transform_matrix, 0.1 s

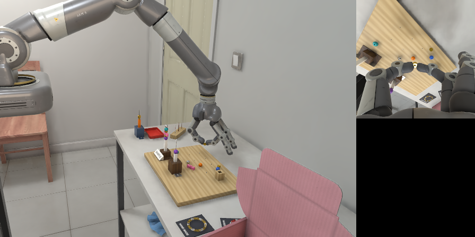R 709 -117 114, 3 -3 -100, 63 -78 4, 5, tips 0 -16 158, 30 109 169, 0 12 159, -30 110 168. Base. Camera 148 -997 602, 41 84 -35, 90 -42 5
matrix: 0.778 0.627 0.033 0.709 0.628 -0.778 -0.026 -0.117 0.009 0.041 -0.999 0.114; gripper: 0.005; thumb: 0.000 -0.016 0.158; index: 0.030 0.109 0.169; middle: 0.000 0.012 0.159; ring: -0.030 0.110 0.168
base: 0.000 0.000 0.000

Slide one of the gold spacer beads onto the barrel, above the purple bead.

matrix: 0.789 0.614 0.020 0.677 0.614 -0.789 -0.026 -0.120 0.000 0.032 -0.999 0.151; gripper: 0.000; thumb: 0.000 -0.014 0.157; index: 0.030 0.108 0.169; middle: 0.000 0.009 0.158; ring: -0.030 0.108 0.169
